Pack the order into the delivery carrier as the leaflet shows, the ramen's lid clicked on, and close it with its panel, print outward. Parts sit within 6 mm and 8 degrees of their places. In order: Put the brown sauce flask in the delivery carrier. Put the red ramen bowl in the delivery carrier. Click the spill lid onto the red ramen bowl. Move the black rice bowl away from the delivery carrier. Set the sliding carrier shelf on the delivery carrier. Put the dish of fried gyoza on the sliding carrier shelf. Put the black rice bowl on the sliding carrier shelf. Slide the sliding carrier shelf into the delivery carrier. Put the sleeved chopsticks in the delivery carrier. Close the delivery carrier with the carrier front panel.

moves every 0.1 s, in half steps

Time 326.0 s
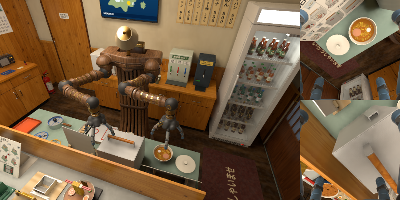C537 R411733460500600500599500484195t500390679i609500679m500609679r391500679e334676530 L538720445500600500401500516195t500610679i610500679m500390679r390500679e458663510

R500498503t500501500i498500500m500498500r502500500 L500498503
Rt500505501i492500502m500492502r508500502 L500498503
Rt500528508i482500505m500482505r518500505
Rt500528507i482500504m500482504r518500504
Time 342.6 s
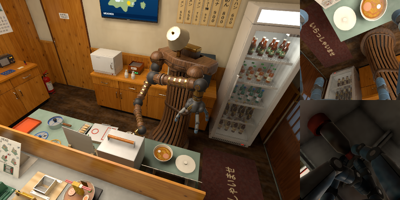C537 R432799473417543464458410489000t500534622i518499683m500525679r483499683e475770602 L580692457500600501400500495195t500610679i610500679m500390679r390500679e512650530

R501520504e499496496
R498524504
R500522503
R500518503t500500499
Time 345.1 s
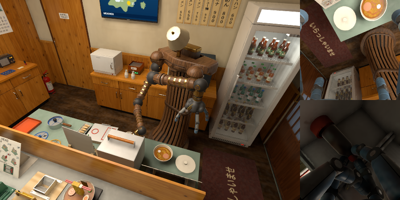C537 R431801473417543464458410489000t500534621i517500683m500525679r483500683e475770603 L580692457500600501400500495195t500610679i610500679m500390679r390500679e512650530

hold
R504494502500500503500
R507492502498500504500
R507490502497500505500
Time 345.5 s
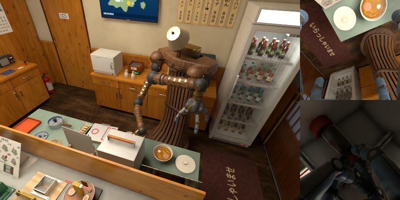C537 R432800473416541464460409489000t500534621i517500683m500525679r483500683e475770602 L580692457500600501400500495195t500610679i610500679m500390679r390500679e512650530

R505492503498500504500
R505494503500500503500
hold
R500498503
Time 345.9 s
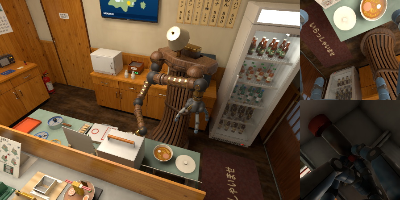C537 R433799473416539463462408490000t500534621i517500683m500525679r483500683e476770602 L580692457500600501400500495195t500610679i610500679m500390679r390500679e512650530

hold
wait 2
R500496503500498503500
R500496503500498506500
R501500504498500504500
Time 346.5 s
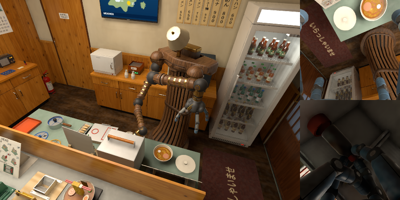C537 R433799473415537463464407490000t500534621i517500683m500525679r483500683e475770603 L580692457500600501400500495195t500610679i610500679m500390679r390500679e512650530

R501506504
R500514503
R500520503
R500522503
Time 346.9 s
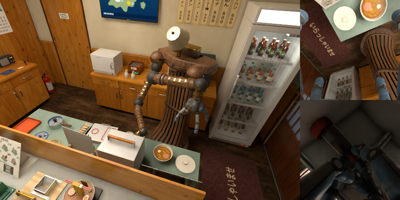C537 R433802473415536463465407490000t500534621i517502683m500525679r483502683e476771603 L580692457500600501400500495195t500610679i610500679m500390679r390500679e512650530

R500522503
R500524503i491496496m500497499r509496496
R500524503m500493497r509494496
Ri491495496m500489495r509494496
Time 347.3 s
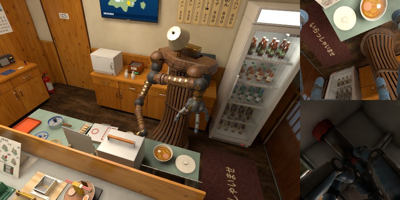C537 R433803473414535462466406491000t500534621i517506683m500530681r483507683e477771602 L580692457500600501400500495195t500610679i610500679m500390679r390500679e512651530

R497522503m499485493
hold
hold
R498516504
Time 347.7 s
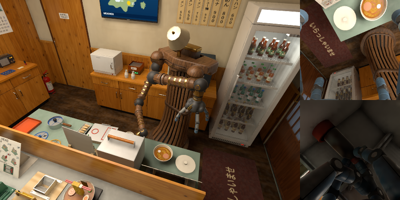C537 R433803473414534462466406491000t500534621i517507683m500530680r483507683e477771602 L580692457500600501400500495195t500610679i610500679m500390679r390500679e512651530

R497512503
R497504503
R497498503
R498496504m500496499
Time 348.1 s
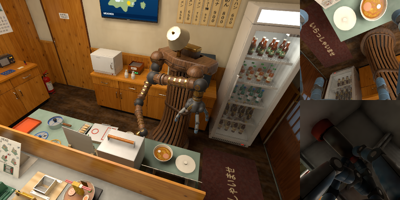C537 R433802473414535462465407491000t500534621i517503683m500526679r483504683e477771603 L580692457500600501400500495195t500610679i610500679m500390679r390500679e512651530

R498496504i491499496m500496500r509497496
Rm501496500r510499496
hold
Rm501495498
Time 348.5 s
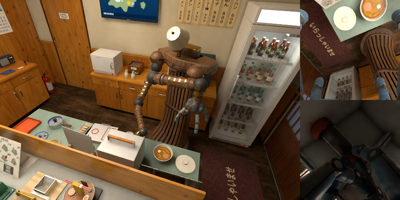C537 R433801473415536463465407490000t500534621i517502683m500525680r483502683e477771603 L580692457500600501400500495195t500610679i610500679m500390679r390500679e512650530

hold
hold
R502500506
R502500509e493496498
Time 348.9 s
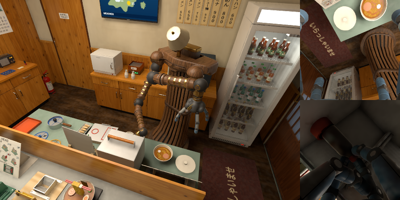C537 R433801473415536463465407490000t500534621i517501683m500524679r483502683e477771603 L580692457500600501400500495195t500610679i610500679m500390679r390500679e512650530

R502498509
R501498507
R502500506
R501504504
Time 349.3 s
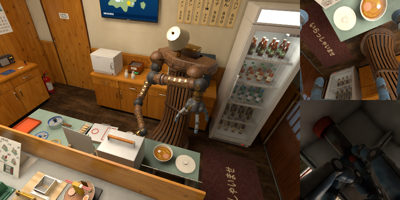C537 R433802474415537463464407490000t500534621i517501683m500524679r483501683e476771604 L580692457500600501400500495195t500610679i610500679m500390679r390500679e512650530

R500510503
R500518503
R500524503m500500499
R498528504i491497496m500498498r509497496
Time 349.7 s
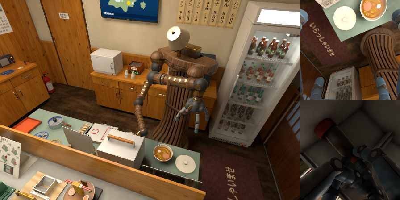C537 R434803474414535462465407491000t500534621i517506683m500528680r483505683e477772604 L580691457500600501400500495195t500610679i610500679m500390679r390500679e512650530

R497528503i491495496m500494496r509495496
R497526503i491495496m501488495r510495496
Rm501486495
Rm502488497
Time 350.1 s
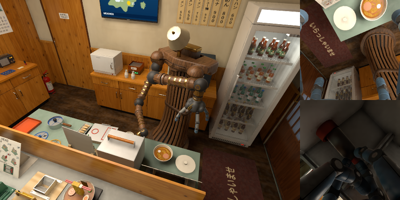C537 R434804475414534462466406492000t500534621i517509683m500532680r483508683e477772604 L580692457500600501400500495195t500610679i610500679m500390679r390500679e512651530

hold
R494522502
hold
R495518504
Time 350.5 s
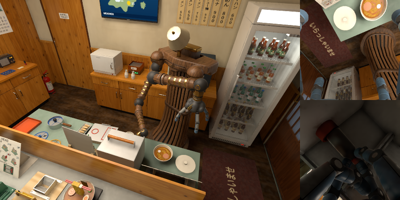C537 R434804474414534462467406492000t500534621i517509683m500533681r483509683e477772604 L580692457500600501400500495195t500610679i610500679m500390679r390500679e512651530

R495514504
R494506502
R496496501
R497488503 L500498503
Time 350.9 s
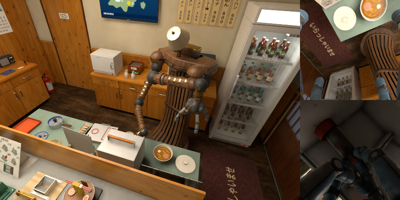C537 R434803474414535462466407491000t500534621i517506683m500529680r483505683e477772604 L580692457500600501400500495195t500610679i610500679m500390679r390500679e512651530

R498484504m500495499
R498484504i491501496m499495498r510500496
R500484503m499496498r510502495
Ri494500497r506500497
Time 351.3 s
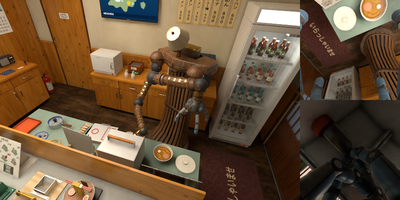C537 R433800474415537463464407490000t500534621i510504680m500522678r491503680e476772604 L580692457500600501400500495195t500610679i610500679m500390679r390500679e512650530

Rt500500501m500501500
Rm500503501
hold
Ri507497501m500507501r493498501
hold
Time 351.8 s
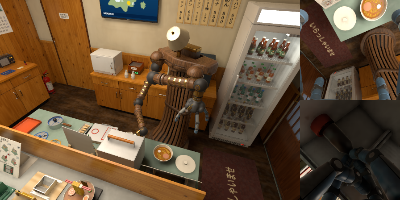C537 R433800474415537463464407490000t500534622i510502679m500525678r491501680e476772604 L580692457500600501400500495195t500610679i610500679m500390679r390500679e513650530

Rt500500499i507498501r493499501
Ri507500501r493500501
Ri506500500r493500501
Ri503500499r494500500
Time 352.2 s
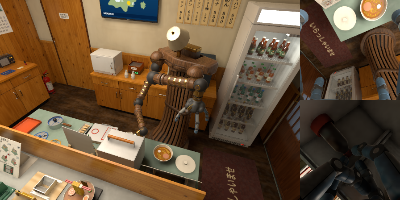C537 R433800474415537463464407490000t500534621i519500680m500530679r482500681e476772604 L580692457500600501400500495195t500610679i610500679m500390679r390500679e513650530

Rr498500499
Ri500500499r500500498
hold
hold
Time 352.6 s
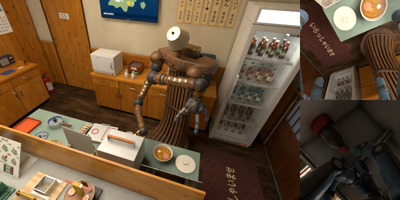C537 R433800474415537463464407490000t500534621i520500679m500530679r480500679e476772604 L580692457500600501400500495195t500610679i610500679m500390679r390500679e513650530

R508498506
R519496513500498500500
R533494519500494500500
R542492527500492500500e500518524
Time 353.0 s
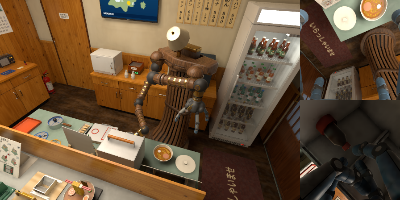C537 R439799477416537460464407489000t500534621i520500679m500530679r480500679e476774607 L580692457500600501400500495195t500610679i610500679m500390679r390500679e513650530

R547490544500494500500e500526540
R544488560500494500500e505536554
R539486575500494500500e511544567
R536484583498496501500e516544573
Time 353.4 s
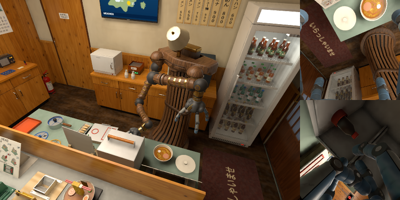C537 R448797490419537456464407487000t500534621i520500679m500530679r480500679e477782619 L580692457500600501400500495195t500610679i610500679m500390679r390500679e513650530

R534478584498498501500e521542572
R532468579500498503500e521534561
R521446554e506514532
R509428529501500502500e490494498
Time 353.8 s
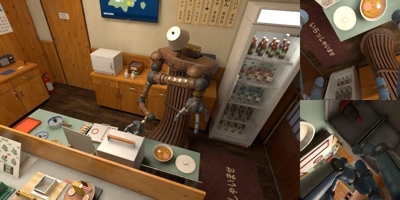C537 R454787504419537453466407487000t500534621i520500679m500530679r480500679e481790633 L580691457500600501400500494195t500610679i610500679m500390679r390500679e513650530

R504436510e484486482
R500456503e486488481
R498476501t500500501
hold
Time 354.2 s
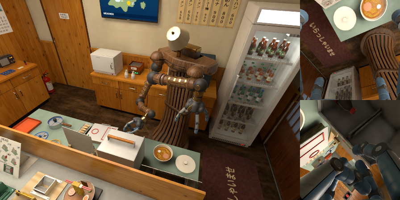C537 R454779505419537454465407486000t500534622i520500679m500530679r480500679e479788630 L580692457500600501400500495195t500610679i610500679m500390679r390500679e513651530

hold
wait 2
Rt500500499
hold
R500500503
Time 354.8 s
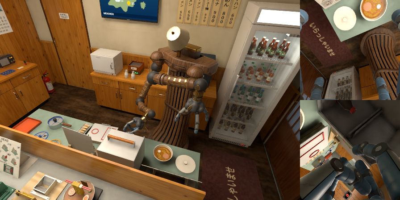C537 R454779505419537454466407486000t500534621i520500679m500530679r480500679e479788630 L580692457500600501400500495195t500610679i610500679m500390679r390500679e513651530

hold
hold
hold
Rt500489526i507500500m500507499r493500500
Rt500485531m500515504
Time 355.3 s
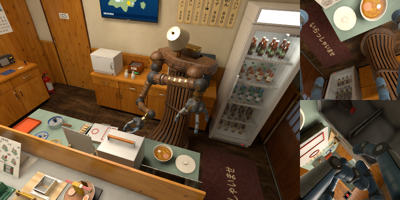C537 R454780505419537454466407486000t500529637i523500679m500533678r477500679e479788630 L580692457500600501400500495195t500610679i610500679m500390679r390500679e513651530

Rt500484524i507500500m500517505r493500500
Rt500489506i508500500m500517504r493500499
Rt500488508m500518503r493500499
Rt500474524m500518502r492500499
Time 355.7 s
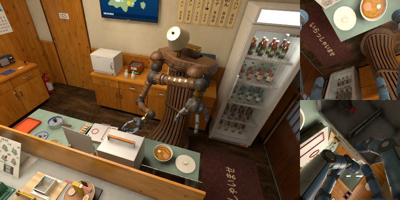C537 R454780505419537454466407486026t500510656i531500678m500556684r469500678e479788630 L580692457500600501400500495195t500610679i610500679m500390679r390500679e513651530

Rt500474523m500518501r490500501
Rt500470520m500518500r490500501
Rt500468515m500518499
Rt500467512m500518499
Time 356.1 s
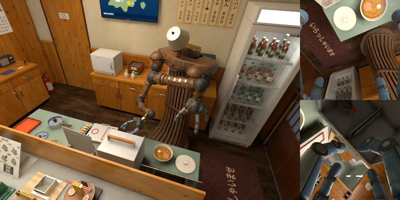C537 R454780505419537454466407486090t500468685i532500679m500578685r458500678e479788630 L580692457500600501400500495195t500610679i610500679m500390679r390500679e513651530

Rt500467507m500518497
Rt500470503m500518497
Rt500500499m500512496r507500501
Rt500490497m500513497
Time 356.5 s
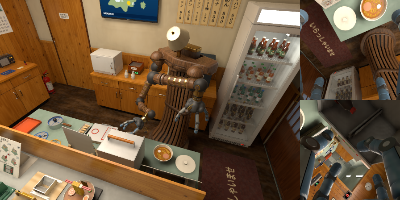C537 R454780505419537454466407486134t500444689i532500679m500598681r461500679e479788630 L580692457500600501400500495195t500610679i610500679m500390679r390500679e513651530

Rt500493496m500510498r516500494
Rt500471499r516500494
Rt500471497m500506499r516500493
Rt500472495r515500492
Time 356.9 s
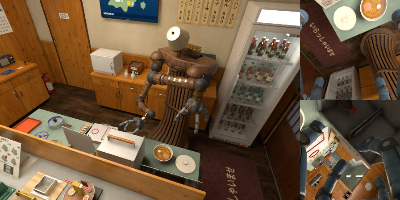C537 R454780505419537454466407486177t500412686i532500679m500609679r479500672e479788630 L580692457500600501400500495195t500610679i610500679m500390679r390500679e513651530

Rt500472492r515500491
Rr514500490
Rt500487496r513500490
Rt500493498r513500490
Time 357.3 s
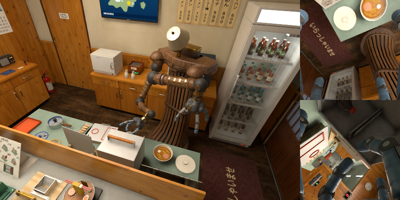C537 R454780505419537454466407486195t500387679i532500679m500610679r497500660e479788630 L580692457500600501400500495195t500610679i610500679m500390679r390500679e513651530

Rr512500489
Rr511500488
Rr511500488
R503498500499500498500r510500488
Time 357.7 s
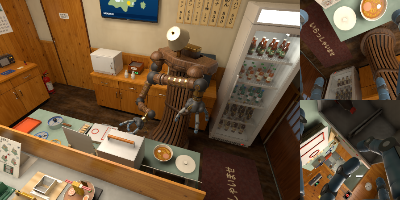C537 R454780505419537454466407486195t500384678i532500679m500610679r511500646e479788630 L580692457500600501400500495195t500610679i610500679m500390679r390500679e513651530

R512500495496498495500r509500487
R525502489494496490500r508500487
R548502479490494482500r508500487
R567502473486490475500r507500486e515500484
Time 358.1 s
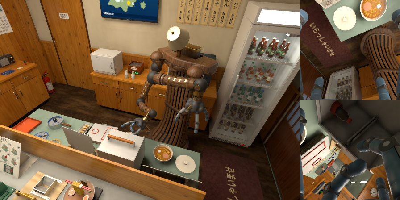C537 R462781501425542449456411490195t500384678i532500679m500610679r522500629e481788629 L580692457500600501400500495195t500610679i610500679m500390679r390500679e513651530

R575500474483490472500r506500486e515500487
R575496477484490469500r503500489e516502488
R576496481485490468500r501500492e518504490
R578496485487490467500r500500495e519504491
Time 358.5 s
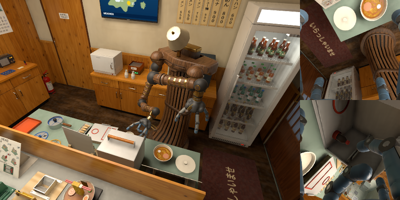C537 R479781495440552439437423496195t500384678i532500679m500610679r526500616e485788626 L580692457500600501400500495195t500610679i610500679m500390679r390500679e512651530

R580494488488490468500r500500497e519504491
R579494490488490468500e517504493
R579496490489490467500
R579498490491492465500
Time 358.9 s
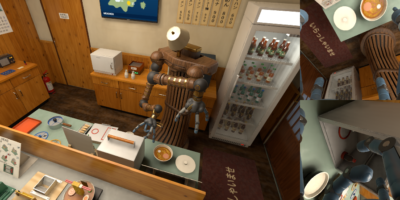C537 R497781492459559431420441497195t500384678i532500679m500610679r526500614e490789624 L580692457500600501400500495195t500610679i610500679m500390679r390500679e512651530

R579502490491494465500
R579506490491492465500
R577510488494492466500
R576516487495494464500e510500494
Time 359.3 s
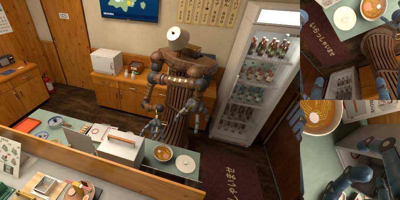C537 R516783488478564427407464496195t500384678i532500679m500610679r526500614e495791623 L580692457500600501400500495195t500610679i610500679m500390679r390500679e512651530

R575522482495494464500
R574528478497492466500
R570536473499492466500
R566542472498494467500
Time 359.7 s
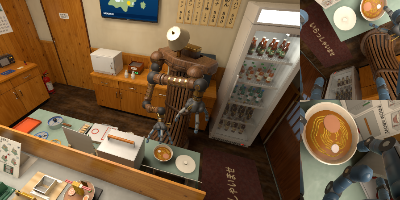C537 R532790483498567425401489492195t500384678i532500679m500610679r526500614e498791621 L580692457500600501400500495195t500610679i610500679m500390679r390500679e512651530

R548536476499496474500
R531524486500496482500
R514510495
hold
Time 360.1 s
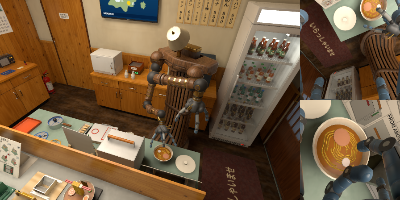C537 R539795479507566425400500490195t500384678i532500679m500610679r526500614e500791621 L580692457500600501400500495195t500610679i610500679m500390679r390500679e512651530

R500500503
hold
R498502501
R499510496
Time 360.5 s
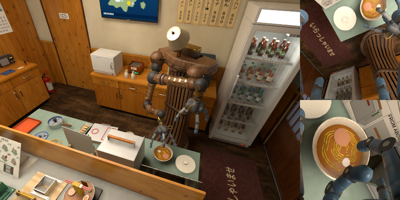C537 R539795479507566425400500490195t500384678i532500679m500610679r526500614e500791621 L580692457500600501400500495195t500610679i610500679m500390679r390500679e512651530

R499524490e493498498
R501538480
R502548475
R504542478499498498500
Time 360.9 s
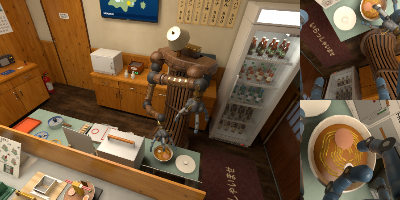C537 R539805474507566426400500490195t500384678i532500679m500610679r526500614e500791620 L580692457500600501400500495195t500610679i610500679m500390679r390500679e512651530

R501532483
R501518492
R500510497
R500508500498500501500r498500503
